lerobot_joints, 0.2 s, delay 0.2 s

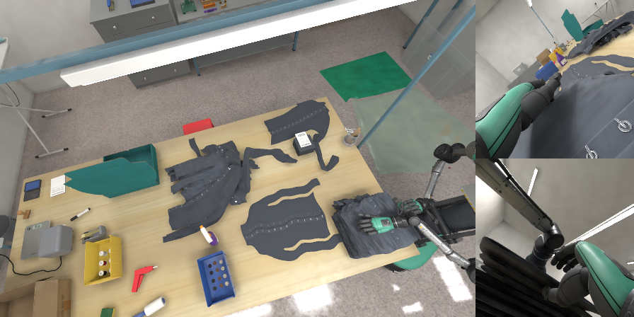R joints -6 29 -47 110 -123 -55 127, 414 -53 187, 97 16 -16, 16 1 99, 42, tips 15 18 125, 21 75 125, 4 76 126, -12 76 121, -28 78 109. L joints 48 11 -60 85 -11 -65 64, 615 -38 157, 42 -2 -91, -90 3 -42, 0, tips 64 -95 79, 23 -80 105, 5 -84 111, -13 -79 106, -32 -68 91. Torso joints 288. Base. Camera 1222 72 1450, 0 -44 -90, -99 15 -8
{"right_j1.pos": -6.2, "right_j2.pos": 29.0, "right_j3.pos": -46.7, "right_j4.pos": 109.9, "right_j5.pos": -122.8, "right_j6.pos": -54.6, "right_j7.pos": 127.0, "right_grip.pos": 44, "right_thumb_x.pos": 15.0, "right_thumb_y.pos": 18.5, "right_thumb_z.pos": 124.7, "right_index_x.pos": 20.9, "right_index_y.pos": 75.5, "right_index_z.pos": 125.0, "right_middle_x.pos": 4.4, "right_middle_y.pos": 75.6, "right_middle_z.pos": 125.5, "right_ring_x.pos": -12.1, "right_ring_y.pos": 75.9, "right_ring_z.pos": 121.4, "right_little_x.pos": -27.7, "right_little_y.pos": 77.6, "right_little_z.pos": 109.2, "left_j1.pos": 48.3, "left_j2.pos": 10.6, "left_j3.pos": -60.2, "left_j4.pos": 84.7, "left_j5.pos": -10.8, "left_j6.pos": -65.0, "left_j7.pos": 63.9, "left_grip.pos": 0, "left_thumb_x.pos": 64.4, "left_thumb_y.pos": -95.4, "left_thumb_z.pos": 79.3, "left_index_x.pos": 23.4, "left_index_y.pos": -80.0, "left_index_z.pos": 105.2, "left_middle_x.pos": 4.9, "left_middle_y.pos": -84.0, "left_middle_z.pos": 111.1, "left_ring_x.pos": -13.2, "left_ring_y.pos": -78.8, "left_ring_z.pos": 106.1, "left_little_x.pos": -31.9, "left_little_y.pos": -68.4, "left_little_z.pos": 90.6, "t1.pos": 288.1, "forward.pos": 0.0, "left.pos": 0.0, "turn_left.pos": 0.0}

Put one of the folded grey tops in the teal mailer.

{"right_j1.pos": -4.4, "right_j2.pos": 28.0, "right_j3.pos": -46.4, "right_j4.pos": 108.4, "right_j5.pos": -122.2, "right_j6.pos": -53.7, "right_j7.pos": 127.3, "right_grip.pos": 43, "right_thumb_x.pos": 14.9, "right_thumb_y.pos": 18.8, "right_thumb_z.pos": 125.0, "right_index_x.pos": 20.9, "right_index_y.pos": 76.0, "right_index_z.pos": 124.9, "right_middle_x.pos": 4.4, "right_middle_y.pos": 75.6, "right_middle_z.pos": 125.0, "right_ring_x.pos": -12.2, "right_ring_y.pos": 75.7, "right_ring_z.pos": 121.3, "right_little_x.pos": -27.7, "right_little_y.pos": 77.7, "right_little_z.pos": 109.2, "left_j1.pos": 48.3, "left_j2.pos": 10.6, "left_j3.pos": -60.2, "left_j4.pos": 84.7, "left_j5.pos": -10.9, "left_j6.pos": -65.0, "left_j7.pos": 63.9, "left_grip.pos": 0, "left_thumb_x.pos": 63.5, "left_thumb_y.pos": -95.7, "left_thumb_z.pos": 79.2, "left_index_x.pos": 23.4, "left_index_y.pos": -79.5, "left_index_z.pos": 105.0, "left_middle_x.pos": 5.0, "left_middle_y.pos": -83.7, "left_middle_z.pos": 111.0, "left_ring_x.pos": -13.2, "left_ring_y.pos": -78.7, "left_ring_z.pos": 106.1, "left_little_x.pos": -31.9, "left_little_y.pos": -68.5, "left_little_z.pos": 90.5, "t1.pos": 288.2, "forward.pos": -0.2, "left.pos": -0.1, "turn_left.pos": 0.0}
